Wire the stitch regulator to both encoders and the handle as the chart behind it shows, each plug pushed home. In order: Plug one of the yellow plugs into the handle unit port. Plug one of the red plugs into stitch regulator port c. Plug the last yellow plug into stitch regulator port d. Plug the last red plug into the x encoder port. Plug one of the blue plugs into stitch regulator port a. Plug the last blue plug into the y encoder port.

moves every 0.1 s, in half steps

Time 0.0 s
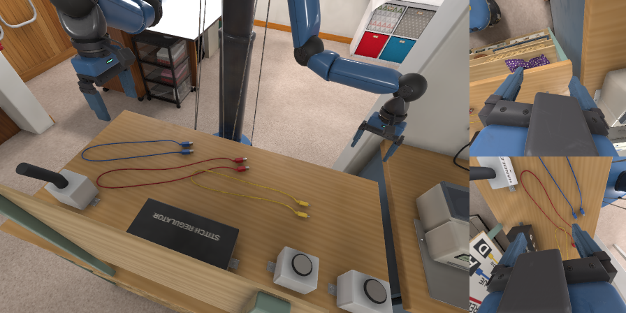C550 R434590361503600494530505595094e437559439 L624635372501599487574490434094e569582438

hold
E490499
E465497
E434494
E413492
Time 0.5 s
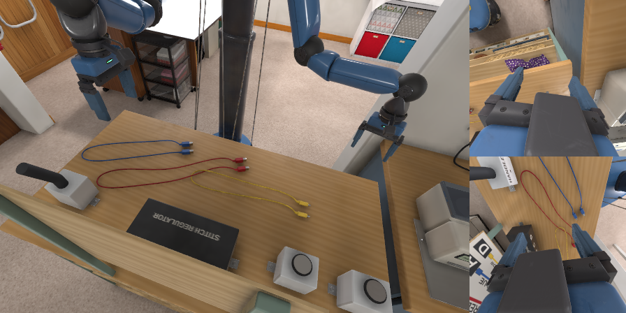C550 R434590361503600494530505595094e437559439 L624635372501599487574490434094e569582438

E411492
E432494
hold
hold
hold
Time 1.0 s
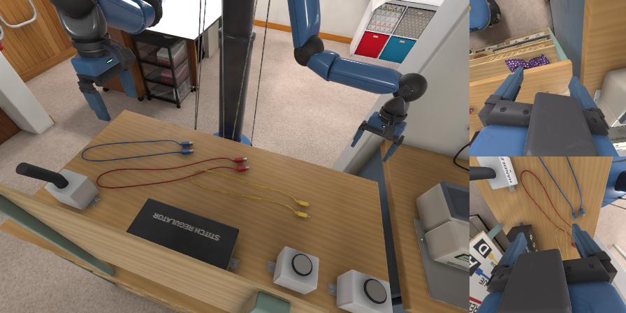C550 R434590361503600494530505595094e437559439 L624635372501599487574490434094e569582438

hold
hold
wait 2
R492504510495490503500 L480496499497514499500
R483508521489480505500 L457490497493530500500
R473514532486470507500 L440486496490542499500
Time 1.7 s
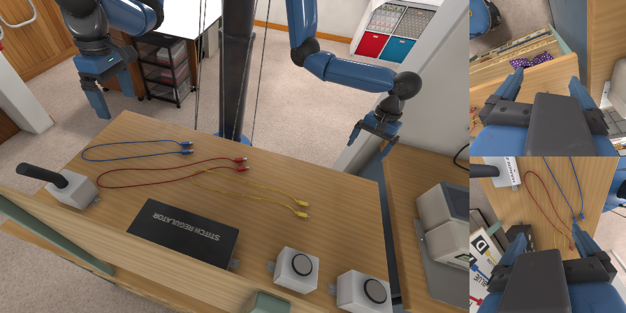C550 R431591364501599489520511597094e437563442 L618634372499599483563488424094e566583440

R469516537484464508500 L427484495489550498500
R468516538483462511500 L423484496489554498500
R468516538483462511500 L422484494486556497500
R469518537483462514500 L423484493486554497500
R470516539484464515500 L423484493485554495500
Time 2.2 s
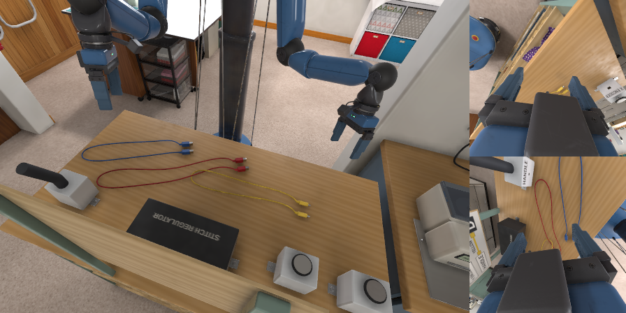C550 R423596374497596472482527595094e435576458 L597629370492596474517476405094e556588447

R470516539485464517500 L423484493484554494500
R468516538485464517500 L423484496484552494500
R466516539485464517500 L423484496481552493500
R468516538484464520500 L423484496481552493500
R470516539485464522500 L422484494482552490500
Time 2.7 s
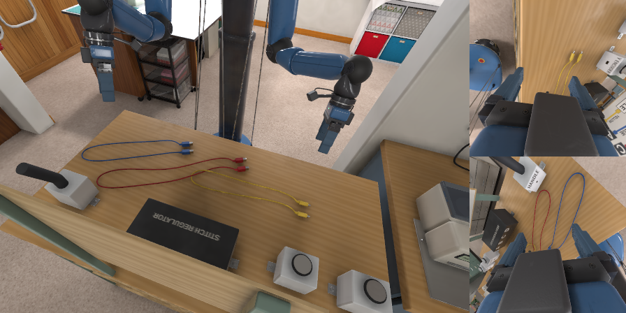C550 R414600385493590457446533577094e434585476 L576625368483592465467461414094e548590456

R470516539485466522500 L423484493481550489500
R469514537485468524500 L425484495478550488500
R469514537485468524500 L425484495478550488500
R469514540486468526500 L425482495477548487500
R469516540487468528500 L422482494477548487500
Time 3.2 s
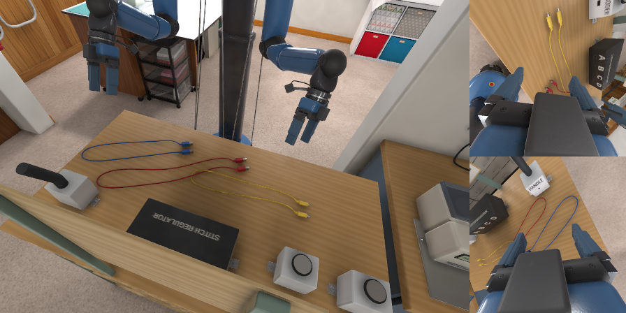C550 R405604395490581442418526551094e437590495 L555620367476586456428453449094e543591464

R468516538487470528500 L423484496476548485500
R468514538485470529500 L425484495475548483500
R469514540487472530500 L425482495475546483500
R470514539489474531500 L423482496472544483500
R475510531490478525500 L423482496472544483500
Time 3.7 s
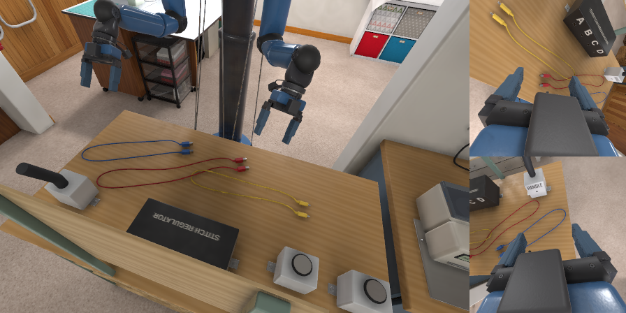C550 R397608406486570430403506525094e444591511 L533616365469579448408461497094e541591471

R482508524492484520500 L423482493471544481500
R491506511495492511500 L423484493471544478500
R497502502 L425484495471542478500
L425482495470540479500
L427482495470538479500
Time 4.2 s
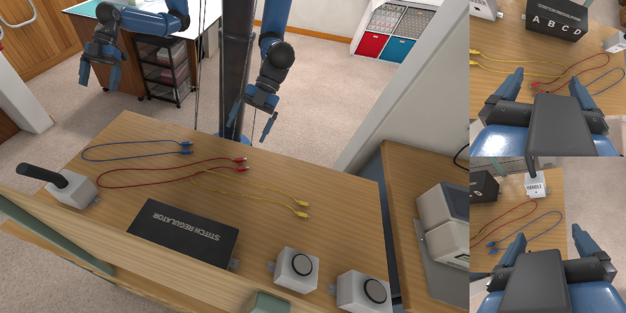C550 R395609408486567427402500519094e446591515 L512611363462571441410487542094e542591475

L437484496473532482500
L453488498481524486500
L476494499491514494500
hold
L500500500498500501500
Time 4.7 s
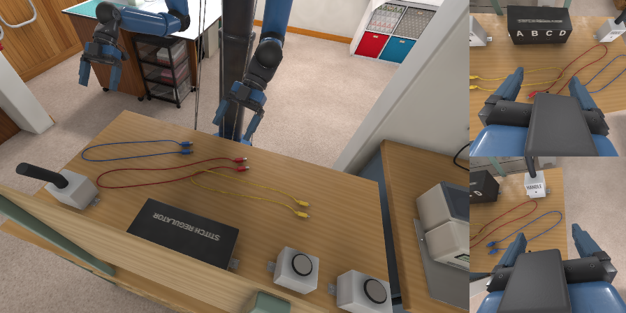C550 R395609408486567427402500520094e446591515 L504609363459567438417500556094e543591475

hold
hold
hold
hold
R500504500 L500504500
R500516500e500518500 L500518500e500518500
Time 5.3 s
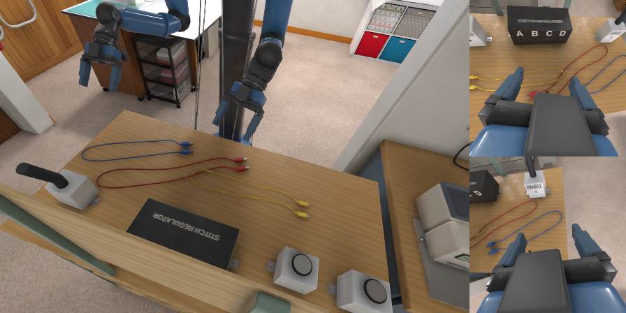C550 R395610408486567427402500520094e446591515 L504610363459567438417500556094e543591475

R500534500e500536500 L500534500e499536498
R500544500e500544500 L500544500e500544500
R500544500e500542500 L500542500e500542500
R500538500e500542500 L500538500e499542498
R500524500e499532498 L500524500e499532498
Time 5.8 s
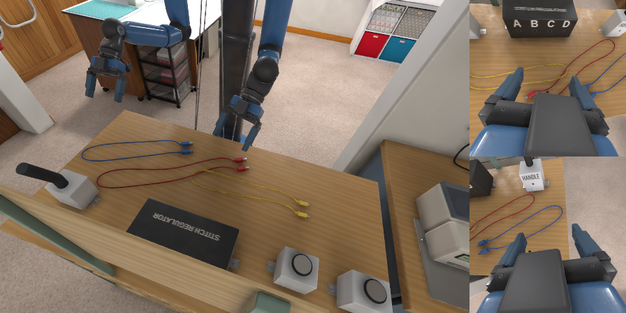C550 R395621408486567427402500520094e446602515 L504621363459567438417500556094e543602475

hold
L501500502
hold
R501502502
hold
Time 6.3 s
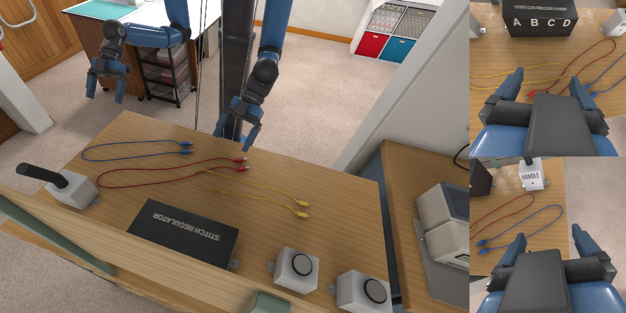C550 R395621408486567427402500520094e446603515 L504622363459567438417500556094e543603475

B500502501
B501508503
B502517507
B503527511
B504537515
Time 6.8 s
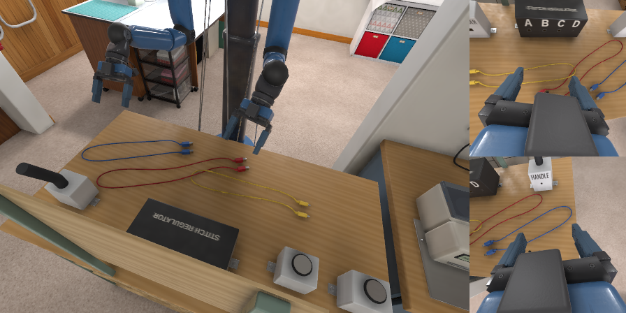C550 R404622401488567426401501517094e452603510 L514621359461567437415501553094e550603473

B505545519
R507498496501500502500 B506551522
B506556523
B506559524
B506559525
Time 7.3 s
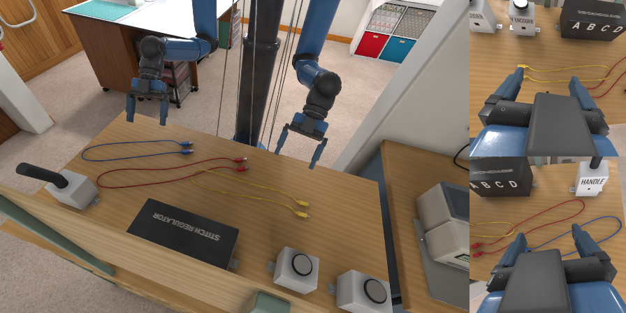C550 R441622379494567426400500508094e477603493 L555622347466567434411500546094e578603464

B506558525
B506556524
B506552522
B505546519
B504539516
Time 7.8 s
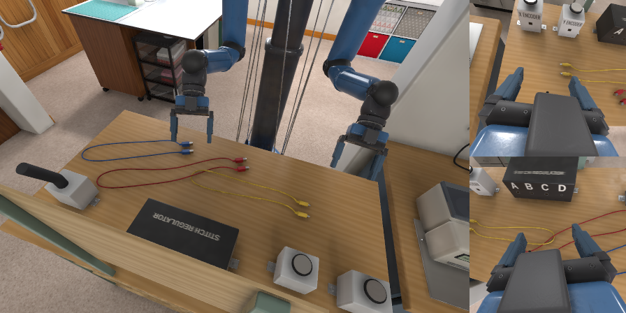C550 R478621361500567426400500500094e505603478 L594622339471567431408500538094e608603457

B504529512
B503519508
B501509504
hold
hold
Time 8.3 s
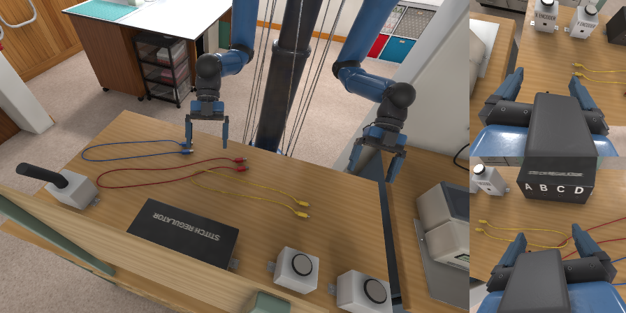C550 R487621358501567426400500498094e514603473 L603622338473567431407500536094e617603456

hold
hold
hold
hold
hold
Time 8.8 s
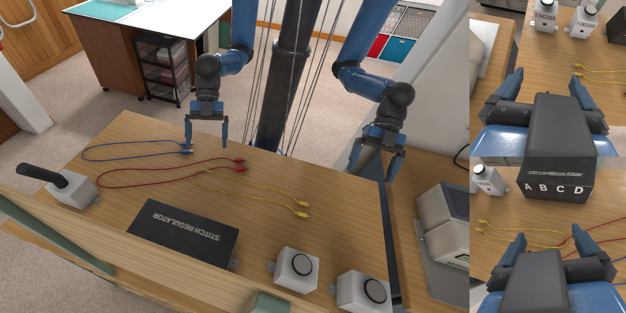C550 R487621358502567426400500498094e514603473 L603622338473567431407500536094e617603456

hold
R527506492503486501460
R559514480507472502460
R587522469510460503460
R606524464510450503500
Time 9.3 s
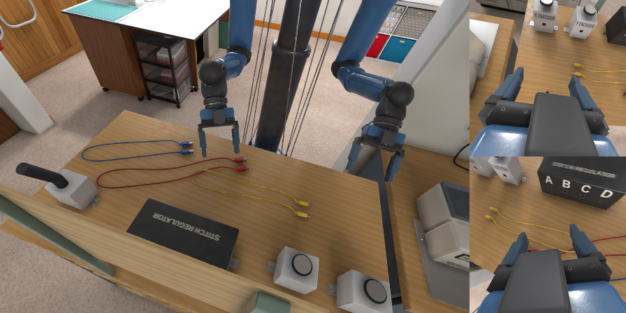C550 R501625353517571432403499475079e512604469 L603622338473567431407500536094e617603456

R612526463507446502460
R610526464506446500464
R610524464504446499500
R611522466501444497500
R611524466499444496500
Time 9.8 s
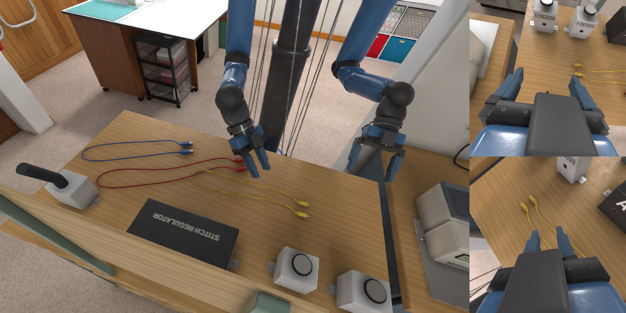C550 R532632343548573451428501430035e510603452 L603622338473567431407500536094e617603456

R610522464498446494500
R610522464495446491500
R607520466494448490500
R586516473495458491500
R564510482495468493500
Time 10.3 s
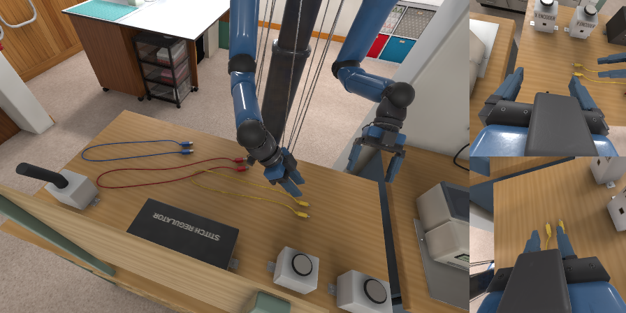C550 R559638335570567476466501406035e513596430 L603622337473567431407500536094e617603456

R535506491496482495500
hold
hold
hold
hold
hold
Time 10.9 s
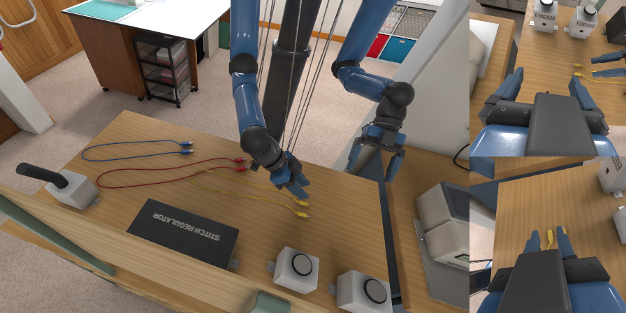C550 R562638334572566478471500404035e514594426 L603622338473567431407500536094e617603456

hold
R506522498
R512542498
R514548497500502500500
R513546495
